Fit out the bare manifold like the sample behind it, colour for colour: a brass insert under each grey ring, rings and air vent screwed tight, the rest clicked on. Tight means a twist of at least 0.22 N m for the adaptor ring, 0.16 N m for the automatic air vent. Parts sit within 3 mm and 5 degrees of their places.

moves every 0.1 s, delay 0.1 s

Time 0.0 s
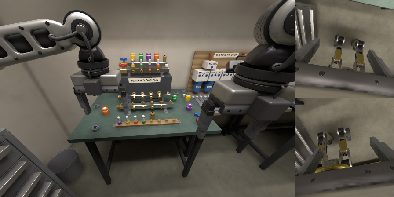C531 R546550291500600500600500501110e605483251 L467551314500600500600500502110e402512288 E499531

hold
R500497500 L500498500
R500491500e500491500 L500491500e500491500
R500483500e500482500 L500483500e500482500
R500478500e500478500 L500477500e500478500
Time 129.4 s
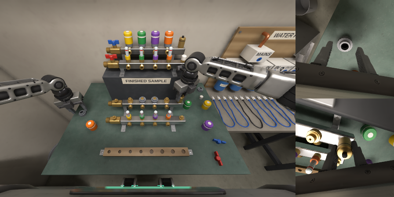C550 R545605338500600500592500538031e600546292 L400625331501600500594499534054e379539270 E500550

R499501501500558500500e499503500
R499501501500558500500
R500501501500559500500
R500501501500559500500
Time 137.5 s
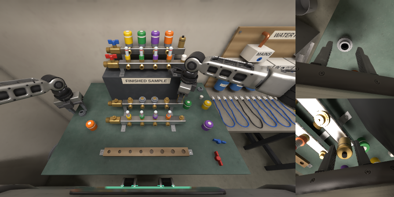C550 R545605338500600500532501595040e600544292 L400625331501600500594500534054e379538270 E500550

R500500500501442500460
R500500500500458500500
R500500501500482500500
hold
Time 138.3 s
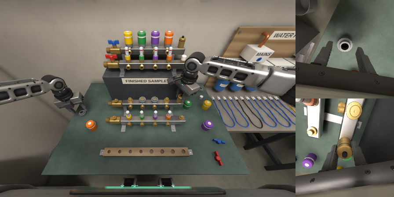C550 R545605338500600500461500592031e600543293 L400625331501600500594499534054e379539270 E500550

R500500501500560500500e499503500
R500500501500561500500
R500500501500561500500
R500500501500561500500e499503500
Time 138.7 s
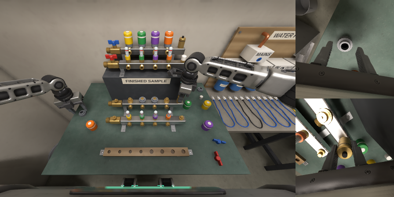C550 R545605338500600500544500590031e600545292 L400625331501600500594499534054e379539270 E500550

R500500501500561500500
R500500501500560500500
R500500501500560500500
R500500501500561500500e500504499
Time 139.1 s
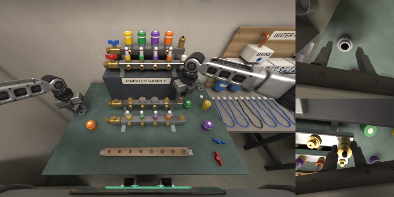C550 R545605338500600500598500521031e600547292 L400625331501600500594500534054e379539270 E500550

R500500501500561501500
R500500501500560501500
R500500501500560500500
R500500501500560500500e499504499
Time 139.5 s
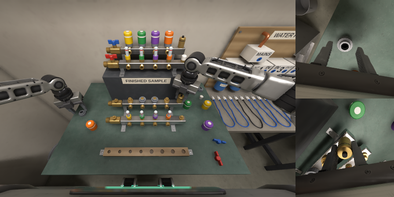C550 R545605338500600500577500437031e600549292 L400625331501600500594499534054e379538270 E500550

R500500501500560500500
R500500501500560500500
R500500501501559500500
R500500501501542500500e500503499
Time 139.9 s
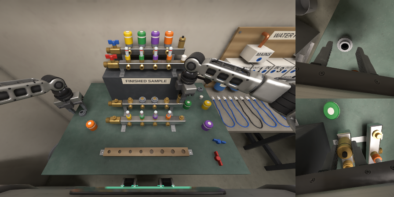C550 R545605338500600499498499400031e599552291 L400625331501600500594499534054e379539270 E500550

R500500501500518500500
hold
hold
R500500501501500500510
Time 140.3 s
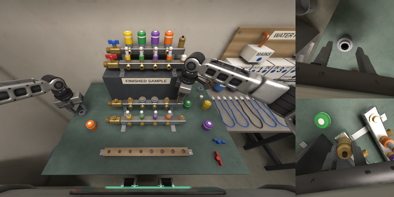C550 R545605338500600499461499408031e599552291 L400625331501600500594499534054e379539270 E500550

hold
hold
hold
R500500499500492500500
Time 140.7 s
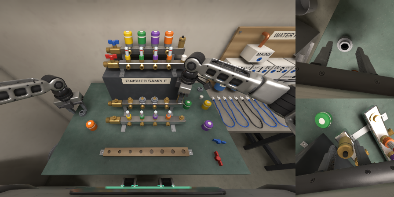C550 R545605338500600500461500408041e599552291 L400625331501600500594499534054e379538270 E500550

R500500499500470500500
R500500500500450500500
R499500500500442500500
R500500500500441500500e501490503
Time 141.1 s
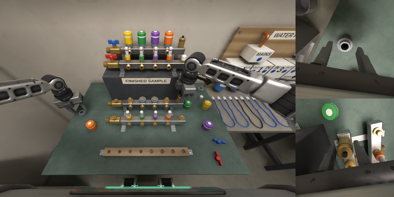C550 R545605338500600500512500401041e599551291 L400625331501600500594499534054e379538270 E500550

R500500500500441500500
R500500500500441500500
R500500500500440499500
R501500500500440499500
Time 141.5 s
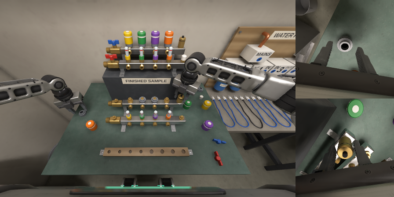C550 R544605338500600500585500448041e600548291 L400625331501600500594500534054e379539270 E500550

R500500500500441500500
R500500500500441500500e501494501
R500500500500441500500
R500500500500440500500
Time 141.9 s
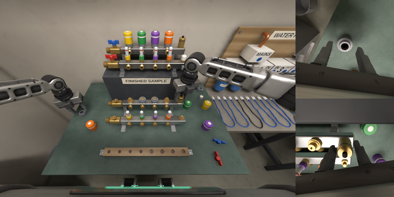C550 R544605338500600500594500534041e600547292 L400625331501600500594499534054e379539270 E500550

R500500500500440500500e500494502
R500500500500441499500
R500500500500441499500
R500500500500448500460
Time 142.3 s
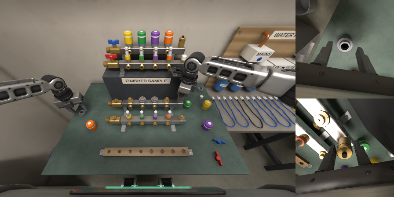C550 R544605338500600500532500595041e600544292 L400625331501600500594500534054e379538270 E500550

R500500500500470500500
hold
hold
R500500501500508500500
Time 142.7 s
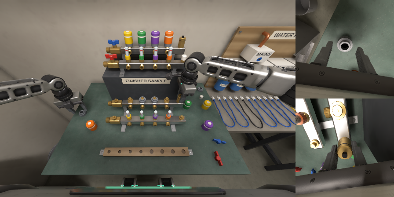C550 R544605338500600500495500600031e600544293 L400625331501600500594499534054e379538270 E500550

R500500501500530500500e500499500
R500500501500550500500
R500500501500558500500
R500500500500559500500
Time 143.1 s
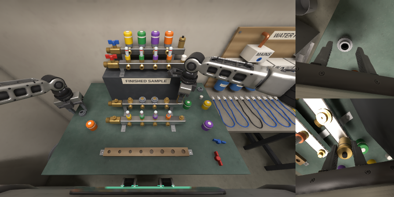C550 R544606338500600500545500589031e600544293 L400625331501600500594499534054e379539270 E500550

R500500500500560500500e500503499
R500500500500560500500
R500500500500559500500
R500500500500559500500
